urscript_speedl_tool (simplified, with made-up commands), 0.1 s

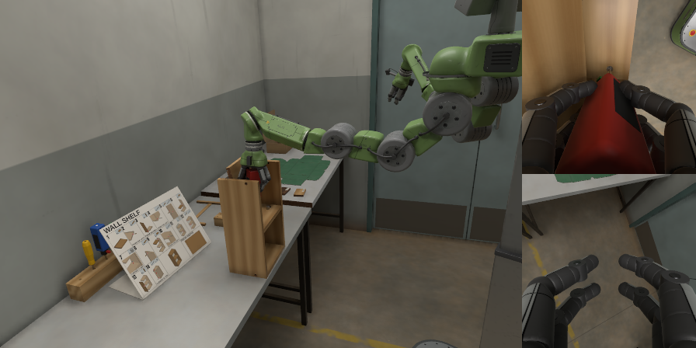R 646 340 1815, -8 87 49, 65 -33 69, 21, tips 19 -19 147, 18 19 147, -18 19 147, -18 -18 147. L -67 514 1204, -8 99 -7, 93 5 -37, 22, tips 20 17 144, 18 -20 146, -18 -16 144, -18 15 144. Base. Camera 862, -3 35 94, 100 8 0

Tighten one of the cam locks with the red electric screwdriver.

right: speedl(in_tool([0.003, -0.003, -0.001, 0.00, 0.00, 0.00]), a=5)
right: rq_move(212)
right: set_thumb([0.000, 0.000, 0.000])
right: set_index([0.000, 0.000, 0.000])
right: set_middle([0.000, 0.000, 0.000])
right: set_ring([0.000, 0.000, 0.000])
left: speedl(in_tool([0.000, 0.000, 0.000, 0.00, 0.00, 0.00]), a=5)
left: rq_move(241)
left: set_thumb([0.000, 0.000, 0.000])
left: set_index([0.000, 0.000, 0.000])
left: set_middle([0.000, 0.000, 0.000])
left: set_ring([0.000, 0.000, 0.000])
set_base([0.000, 0.000, 0.00])
